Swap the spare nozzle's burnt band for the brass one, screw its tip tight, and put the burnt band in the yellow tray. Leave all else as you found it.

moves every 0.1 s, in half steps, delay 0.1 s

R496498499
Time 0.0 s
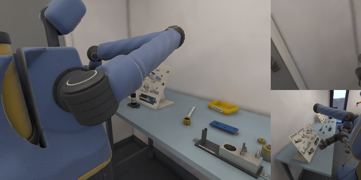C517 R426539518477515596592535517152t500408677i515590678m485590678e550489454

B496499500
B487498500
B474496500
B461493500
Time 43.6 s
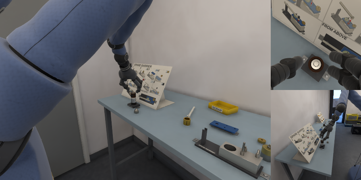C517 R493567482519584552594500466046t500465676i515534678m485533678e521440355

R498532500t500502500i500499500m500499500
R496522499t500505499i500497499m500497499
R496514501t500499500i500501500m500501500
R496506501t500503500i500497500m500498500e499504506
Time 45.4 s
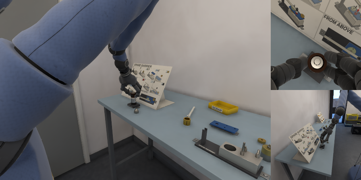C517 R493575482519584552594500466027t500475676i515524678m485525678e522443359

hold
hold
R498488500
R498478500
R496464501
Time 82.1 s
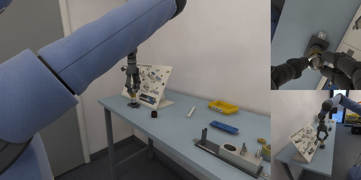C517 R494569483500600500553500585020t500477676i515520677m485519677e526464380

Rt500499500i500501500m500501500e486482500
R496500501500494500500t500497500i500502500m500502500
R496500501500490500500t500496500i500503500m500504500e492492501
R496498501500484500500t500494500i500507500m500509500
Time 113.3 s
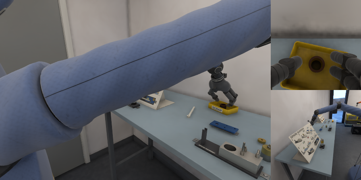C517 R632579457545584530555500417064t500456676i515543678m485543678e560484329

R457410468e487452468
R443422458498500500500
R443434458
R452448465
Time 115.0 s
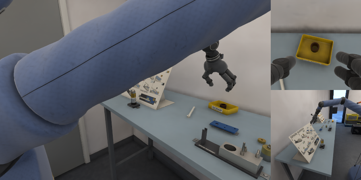C517 R616555446545584530555500417074t500451676i515548678m485548678e556471314

done
